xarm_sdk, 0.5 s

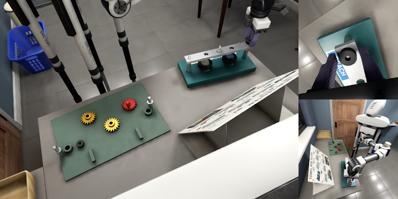R 808 74 954, 0 0 -100, 48 -88 0, 39. Camera 770 -746 1580, -31 51 -80, 91 39 -10
arm.set_servo_cartesian([808.5, 73.8, 954.1, -179.8, -0.1, 28.5])
arm.set_gripper_position(302)

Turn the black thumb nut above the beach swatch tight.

arm.set_servo_cartesian([808.4, 73.7, 954.2, -179.9, 0.0, 96.6])
